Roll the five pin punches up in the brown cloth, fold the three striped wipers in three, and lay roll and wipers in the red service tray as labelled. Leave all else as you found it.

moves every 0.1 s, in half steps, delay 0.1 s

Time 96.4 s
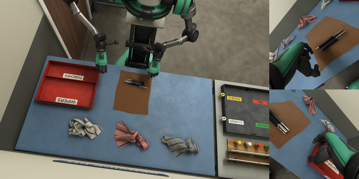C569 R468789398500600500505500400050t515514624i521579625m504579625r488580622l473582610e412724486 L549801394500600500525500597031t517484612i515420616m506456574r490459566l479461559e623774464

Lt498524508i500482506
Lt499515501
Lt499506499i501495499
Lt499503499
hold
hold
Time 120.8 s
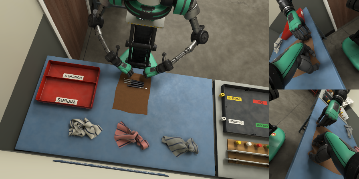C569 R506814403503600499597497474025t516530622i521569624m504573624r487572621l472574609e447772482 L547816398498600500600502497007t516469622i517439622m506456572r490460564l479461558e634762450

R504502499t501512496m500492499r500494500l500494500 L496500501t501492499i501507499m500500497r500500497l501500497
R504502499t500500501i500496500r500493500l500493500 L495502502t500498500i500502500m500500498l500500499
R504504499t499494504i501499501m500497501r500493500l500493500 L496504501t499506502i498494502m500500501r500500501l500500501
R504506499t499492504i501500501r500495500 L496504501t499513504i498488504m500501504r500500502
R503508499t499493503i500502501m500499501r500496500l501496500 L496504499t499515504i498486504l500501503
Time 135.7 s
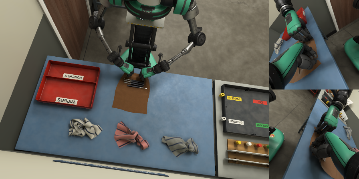C569 R510812401503600499597497474000t516546622i523555626m504553624r487549622l472551609e449772479 L541815397497600500600503499000t516454620i521440625m505442624r488444621l472443609e629764448

R500490494501496504500 L498480495501500498500i499516494
R501488490501494504500 L498476493501500496500
R500486489501496503500 L499476491m500505498
R498484487504498501500 L498476489503500497500
R499480485506498502500 L496476486504500499500t502481490
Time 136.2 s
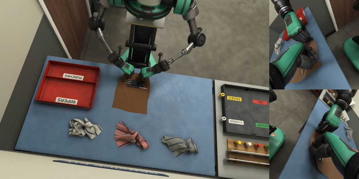C569 R510809399501600500597499477000t516547621i523555626m504553624r487549622l472551609e450771474 L541810395500600501600500498000t516454621i522440625m505443624r488444621l472443609e628763444

R500478483506500500500 L498476482504500499500
R498478482507500498500 L498478480507500498500t502481491r500501500
R497482480507500498500 L498482480507500498500
R497486478506500500500 L497486480506500500500
R497488478506500500500 L497488478506500500500t502481490i498517494m500506498
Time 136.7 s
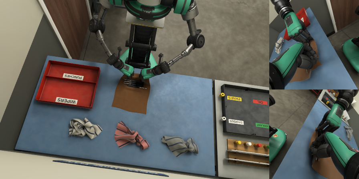C569 R510804395501600506597500478000t516547621i523555626m504553624r487549622l472551609e451770469 L540806391501600506600499498000t516453621i522440625m504442624r488445621l472443609e625761440

R497490478507500498500 L498490476509500499500l500501500
R496492475509500499500 L496492475509500499500r500501500
R496494475509500499500 L496494475509500499500t502480490i498518494m500506497
R497496473507500498500 L497496473507500498500
R498496476506500500500 L497496473507500498500i498518493m500507497r500501500l501501500
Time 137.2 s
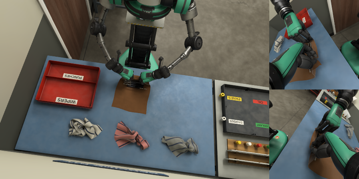C569 R509802389502599513597501478000t516547621i523555626m504553625r487549622l472551609e454767461 L539804385502599514600499498000t516454621i522440626m504443625r488446621l472444609e620760435

R498496480506500500500 L497496480t503478489i499518493
R498498487 L498498489503500499500r500501500l500501500
Li499519493l500501500
L500498500500500500500m501507497r500501500
L500498500l500501500
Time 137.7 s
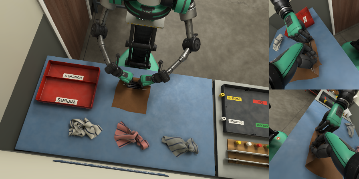C569 R508802385502598517597502478000t516547621i523555626m504553625r487549622l472551609e456765456 L539803381503598518600498498000t516454622i521440626m503444624r488447621l472445609e615759431

Lt503477488
Lr500501500
hold
R501498504 L501500504 B501500500
R501498509 L501500509 B503500500
R502500511 L502500511 B506500500
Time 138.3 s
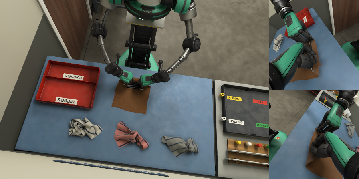C569 R508802385502599517598502478000t516547621i523555626m504553625r487549622l472551609e456766456 L539803381503598517600498498000t515454622i520440626m504444625r488449621l472446609e616759431

R502502513 L504500514 B508500500
R502500518 L504500518 B510500500
R502500524 L503500522 B512500500
R505500529 L503500527 B514500500
R505500529 L505500529 B515500500
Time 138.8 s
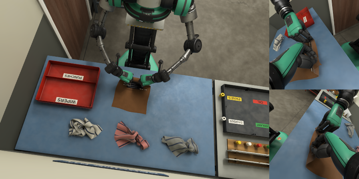C569 R508802385502599517597502478000t516547621i523555626m504553625r487549622l472551609e454767455 L539803381502598517600498498000t515454622i520440626m504444625r488449621l472446609e618760430

R505500529 L504500531 B516500500
R504500531 L504498531 B516500500
R504500531 L506500532 B516500500
R504500531 L504500531 B516500500
R506498532 L504500531 B516500500
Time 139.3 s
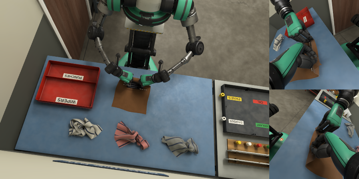C569 R508802385502599517597502478000t516547621i523555626m504553625r487549622l472551609e449769453 L539803381502598517600498498000t515454622i520440626m504444625r488449621l472446609e622761425

R505500529 L505500529 B514500500
R504500525 L504500525 B513500500
R503500522 L503498522 B511500500
R502498520 L502498520 B510500500
R501498515 L503500516 B507500500
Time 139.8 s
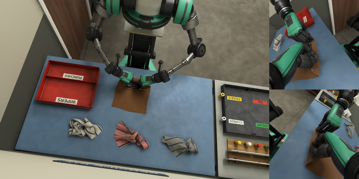C569 R508802385502599517597502478000t516547621i523555626m504553625r487549622l472551609e447770452 L539803381502598517600498498000t515454622i520440626m504444625r488449621l472446609e625761422

R500498511 B505500500
L501498504
R501500503
hold
hold
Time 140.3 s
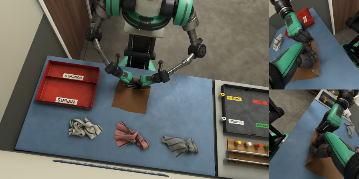C569 R508802385502599517597502478000t516547621i523555626m504553625r487549622l472551609e446770451 L539803381502598517600498498000t515454622i520440626m504444625r488449621l472446609e625762421

hold
R499500496504500499500 L499498496504500499500
R500500489509500499500 L500498489509500499500
R498500480513500498500 L497498480513500498500
R497500473520500497500 L495498473518500498500
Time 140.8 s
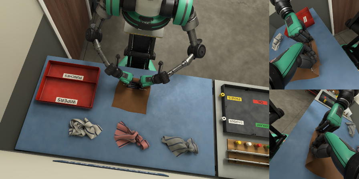C569 R508802384502598521597502478000t516547621i523555626m504553625r487549622l472551609e447770449 L539803379503598522600497498000t515454622i520440626m504444625r488449621l472446609e624761420

R496500469525500496500 L496498469522500497500
R496500469525500496500 L497498467525500496500
R496500469524500498500 L496498469527498497500
R495500471524500498500 L495498471525498496500
R497502471527500497500 L497502471525500496500i500520492
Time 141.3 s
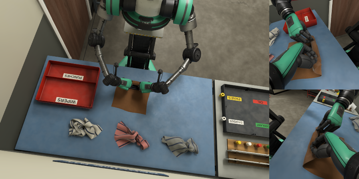C569 R507802377505591541598504479000t516547621i523555626m504553625r487549622l472551609e453767438 L538803372505591542600495498000t515454622i520440626m504444625r488449621l472446609e615760412

R497504473527500497500 L497506471525500496500
R497508473525500496500 L495510473527500497500
R497512473524500498500 L495512473524500498500
R498516476524500498500 L496514475524500498500l500501500
R497516478522500497500e529454447 L499514478522500497500
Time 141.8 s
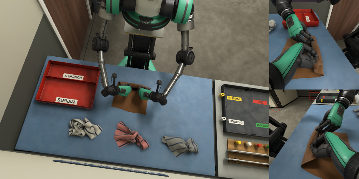C569 R507804370507578562598507480000t516547621i522555626m504553625r487549622l472551609e461761425 L537805366507579561600494496000t517453622i524441626m504444625r488449621l472446609e601756404

R499512485516500497500e522458457 L499512485516500497500
R498508489511500500500e515468469 L499508491510500497500
Re510486484 L499504496
hold
L500498500500500500500
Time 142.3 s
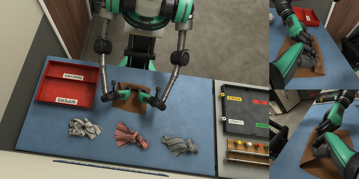C569 R506806368508571570598507481000t516547621i522555626m504553625r487549622l472551609e467752415 L537807363509571570600492496000t517453622i524441626m504444625r488449621l472447609e590751398

hold
hold
hold
R498500499t502521489 L503500499
R496498501t501515494i498487495m500495498r500502500l500502500 L503500497t501485493i496514495m500505498r500498500l500498500
R492498497t500497500i498499498m500504499r500510500l500506500 L506500496502500501500t499503500i497503498m500497500r500492501l500493500
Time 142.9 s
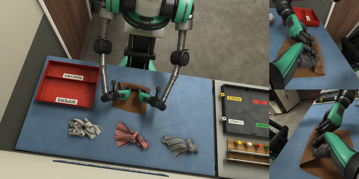C569 R506806368508571570598507481000t516547621i522555626m504553625r487549622l472551609e466752415 L537807363509571570600492496000t517453622i524441626m504444625r488449621l472447609e590751398

R491498497t499491502i498501499m500504500r500507500l500507500 L506500494t499510502i497501499m500498500r500493500
R490498492498502499500t499483503i499507500m500509501r500510500l500512500 L508498490497502501500t500517502i498495499m500493500r500492500l500491500
R489498490496502501500i499504500m500505501r500504500l500506500 L507498486493502502500t500512502i499497500m500497500r500497500l500496500
R488496487491500501500t500489501i500508500m500507500r500508500l500509500 L507496486491500501500t500510501i500493500m500494500r500493500l500493500
R488496485491498501500t500498500i500502500m500502500r500503500l500503500 L505496485491500501500t500503500i500498500m500498500r500496500l500496500
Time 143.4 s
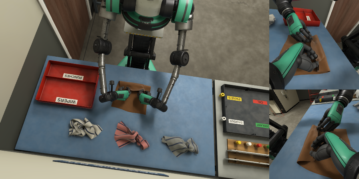C569 R503806365509573568598507480017t515530624i521562625m504562625r487561621l472564609e466751415 L539807360508573568600493495018t515470624i521437625m504438625r488438622l472436609e589749397

R490496486491500501500t500495500i500506500m500506500r500508500l500507500 L505496485491500501500t500506500i500493500m500493500r500492500l501492500
R492496487491500501500t500498500i500502500m500502500r500503500l500503500 L503496484491500501500t500502500i500498500m500497500r500497500l501497500
R491498488491500501500t500493500i500507500m500507500r500508500l500507500 L501496485491500501500t500506500i500493500m500493500r500493500l500493500
R494496487491500501500t500498500i500502500m500502500r500502500l500502500 L498496487491500501500t500502500i500498500m500498500r500498500l500498500
R494496487491500501500t500494500i500507500m500506500r500506500l500506500 L500496487491500501500t500507500i500493500m500493500r500493500l500493500
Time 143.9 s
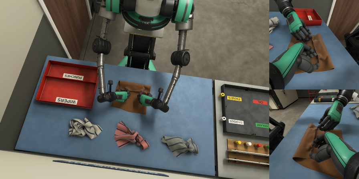C569 R501805362508578562598506480029t515525624i521569625m504569625r487570622l472571610e465750414 L540806356508578562600494496031t515476624i521430625m504430625r488430622l472428609e590748396

R495494490491500501500t500498500i500502500m500502500r500502500l500502500 L502494488491500501500t500503500i500498500m500498500r500498500l500498500
R495494490491500501500t500493500i500507500m500507500r500507500l500507500 L500494487491500501500t500506500i500495500m500494500r500495500l500494500
R495494490491500501500t500498500i500502500m500502500r500502500l500502500 L500494489491500501500t500502500i500498500m500498500r500498500l500498500
R495494490491500501500t500495500i500504500m500504500r500504500l500504500 L500494489491500501500t500504500i500496500m500497500r500496500l500497500
R495496490493500502500t500498500r500501500 L499494491491500501500m500498500r500498500l500498500
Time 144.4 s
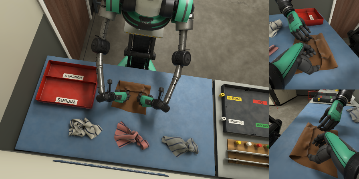C569 R500804359507583556598505479041t515519624i521575625m504575625r487576622l472577610e463750414 L540805353507583556600494496042t515481624i521425625m504424625r487424622l472422609e591747396

R495496490493500502500t500497500i500503500m500503500r500503500l500503500 L499494491491500501500r500498500
R495494490491500501500 L500494489491500501500t500502500i500499500m500498500l500498500
R496492492491500501500t500498500e483498505 L500494489493500502500r500499500l500499500
R496492492491500501500i500501500m500501500r500501500l500501499 L499494491493500502500i500499500r500499500l500499500
R496492492491500501500 L498494493491500501500
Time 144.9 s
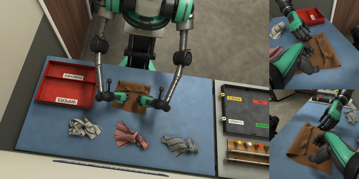C569 R499803356506587549598505479047t515516624i521578625m504578626r487579622l472580609e460749415 L539804350506587549600495496048t515485624i521422625m504421625r487421622l472419609e593747396

R496494492491500501500t500499500i500501500r500501500 L500494494491500501500t500501500i500499500r500499500l500499500
R498494493493500502500 L500492494491498501500
R500494494494500500500 L500492494493498502500
R499494496494500500500 L499494496494500500500
hold
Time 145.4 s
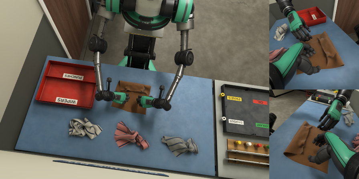C569 R498802354506590544598504479049t515515624i521579625m504579626r487579622l472581609e459749415 L539802348505590543600496497049t515485624i521421625m504421625r487421622l472418609e596748397

hold
L500500500
hold
hold
R498498499498500499500 L499498502497496501500m500499500
R496498501 L499496504494492500500
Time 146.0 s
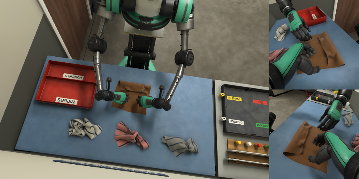C569 R498802353505590543598504479049t515515624i521579625m504579626r487579622l472581609e458750416 L539802348505590542600495497049t515485624i521421625m504421625r487421622l472418609e596748397

R491498501496500501500 L499494510489486500500
R489496500494500500500 L495490515485480499500t500501500i500499500r500499500l500499500
R487494502494500500500 L494490517483474500500
R487494502494500500500 L494490517483474500500i500499500m500499500r500499500e560520534
R485496501493502502500 L493492519483474500500
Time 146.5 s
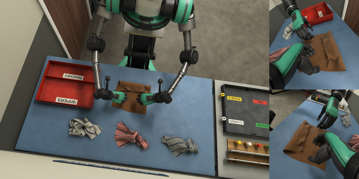C569 R495801353506592539598503479049t515515624i521579625m504579626r487579622l472581609e456751418 L538800350499595532599496515051t515486624i521421625m504420625r487420622l472418609e607754403

R487498502491500501500 L493492521483474500500i500499500r500499500
R485498501492500499500 L491492520483474500500
R487498500494500500500 L491494520483474500500t501501500l500499500
R487496500494500500500 L491496520483474500500
R487498500494500500500 L491498520481474500500t500501500m500499500
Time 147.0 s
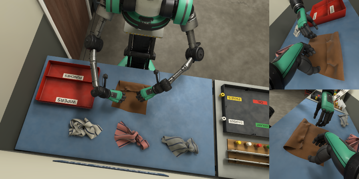C569 R492800353505595532598502478049t515515624i521579625m504579626r487579622l472581609e452752421 L535799354494599516593499537052t515487624i521420625m504420625r487419622l472417609e619758412

R487498500494500500500 L490498522481474500500
R487498500494502500500 L490498522483474500500i500499500r500499500
R487496500492502499500 L490498522483474500500
R489498500492500499500 L488498523483472500500t500501500l500499500
R489498500 L488500523487472502500
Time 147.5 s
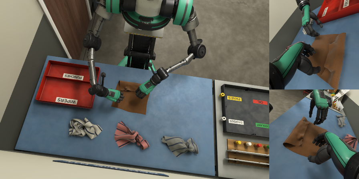C569 R489800353506596526597500477049t515515624i521579625m504579626r487579622l472581609e448753423 L533798359493600498581507558054t515487624i521419625m504419625r487418622l472417609e624761420

R490498499496500501500 L488502523490470503500i500499500r500499500
R490498499 L487502525492470504500
R490498499497500501500 L484502528494468504500m500499500
R490498499496500501500 L483504530494468504500
R490498499496500501500 L483504530493470502500t500501500l501499500
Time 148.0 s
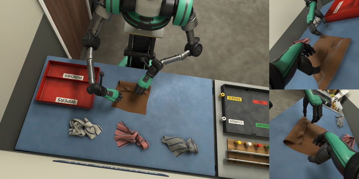C569 R486800352505597522597500477049t515515624i521579625m504579626r487579622l472581609e446753425 L528799366492599488560515579055t515488624i521418625m504418625r487417621l472416609e621770431

R489498500496500501500 L483504530493470502500
R490498499 L484506528492468504500i500499500r500499500
R492500499497500501500 L486508527494468504500
R492500497497500503500 L488508523494470504500t500501500m500499500
R492500497495500502500 L489508519493470502500
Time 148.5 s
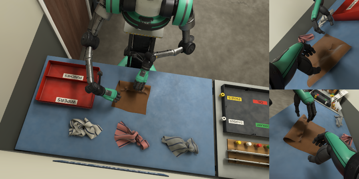C569 R484799352505598519597500477049t515515624i521579625m504579626r487579622l472581609e445753426 L525800373493598481538521590056t515489624i521417625m504418625r487417621l473415609e614776439

R492498497 L492510516493470502500
R490498499 L496514511495474502500
R491498497498500499500 L497522508497482503500
R493500495 L499534504497490501500
R493500495 L501546503
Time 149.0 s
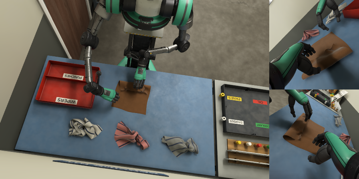C569 R481799351504598517597500477049t515515624i521579625m504579626r487579622l472581609e444753426 L523804376495597475517526595057t515489624i521417625m504417625r487417621l473415609e606780446

R495500496 L500542500
R497500497 L500530500
L500514500
R500498500
hold
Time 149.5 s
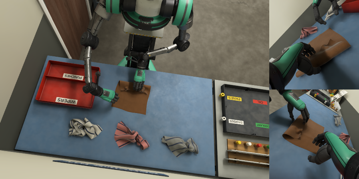C569 R480799350504598517597499477049t515515624i521579625m504579626r487579622l472581609e444753426 L523812376496597475517526595057t515489624i521417625m504417625r487417621l473415609e606780449

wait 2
L500500500503500499500
L501502498507500498500
L499502497509500499500
L498502499509500499500
L500504500507500498500
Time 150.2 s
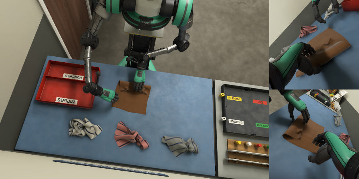C569 R480799350504598517597500477049t515515624i521579625m504579626r487579622l472581609e444753426 L523812376497598479517521596057t515489624i521417625m504417625r487417621l473415609e605780448

L501504498507500498500
L501502498507500498500
L501502498507500498500t500499500i500501500m500501500r500501500l500501500
L500502500509500499500
L500502500508500501500
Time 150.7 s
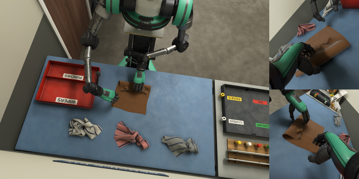C569 R480799350504598517597500477049t515515624i521579625m504579626r487579622l472581609e444753426 L523813376498599485517515597057t515489624i521418625m504417625r487417621l473415609e603780446

hold
L500500500500500500500m501500500
L500500500496500499500
hold
Lm500500501
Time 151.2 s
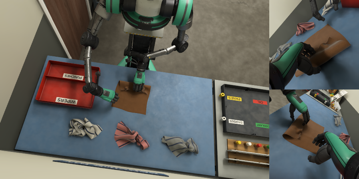C569 R480799350504598517597500477049t515515624i521579625m504579626r487579622l472581609e444753426 L523813375498599487517513598056t515489624i521418625m504418625r487417621l473416609e603780446

hold
hold
L498500499499500502500t500501500i500499500m500499500r500499500l500499500
L499500497t500503500i500497500m500497500r500497500l500497500
L499502496m500496500l500498500
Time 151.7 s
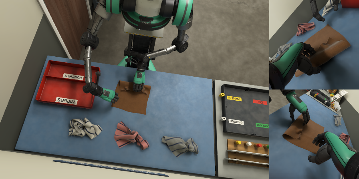C569 R480799350504598517597500477049t515515624i521579625m504579626r487579622l472581609e444753426 L523813375498599486517514597057t515489624i521418625m504417626r487417621l473415609e603780446

L500500494502500501500m500498500l500498500
L498500493t500503500i500498500m500498500r500498500l500498500
L498500493504500499500i500498500r500498500l500498500
L499500496504500499500t500503500i500497500m500498500r500497500
L499500496504500499500m500498500l500498500
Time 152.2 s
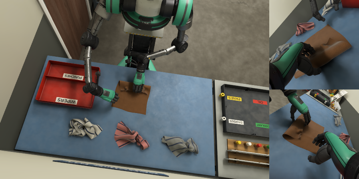C569 R480799350504598517597500477049t515515624i521579625m504579626r487579622l472581609e444753426 L523813374497599488517512598065t515493624i521414625m504413626r487413622l472411609e603780445

L500500494504500499500t500502500i500498500r500498500
L500500494504500499500i500498500m500498500r500498500l500498499
L499500496504500499500
L499502497504500499500t500502500l500497499
L499502497504500499500i500499500
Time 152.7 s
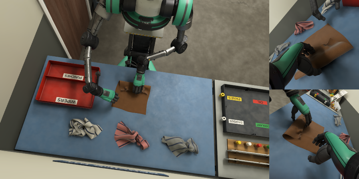C569 R480799350504598517597500477049t515515624i521579625m504579626r487579622l472581609e444753426 L523814373498600493517508598070t515495624i521411625m504411626r487410622l473411609e601780443

L501502498504500499500i500499500m500499500r500499500l499496499
L501500498504500499500
L499500497504500499500
hold
hold
